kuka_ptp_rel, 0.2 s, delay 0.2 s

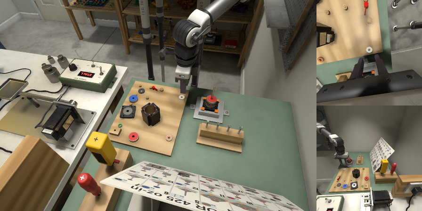R joints -87 104 100 125 84 75 53, 593 170 82, -1 1 -100, -100 -1 1, 33. Torso joints 638. Base. Camera 1103 255 612, -58 -23 -78, -29 96 -7

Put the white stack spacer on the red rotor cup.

PTP_REL {A1 0.16, A2 -0.37, A3 0.64, A4 -0.09, A5 0.65, A6 -0.30, A7 -0.13}
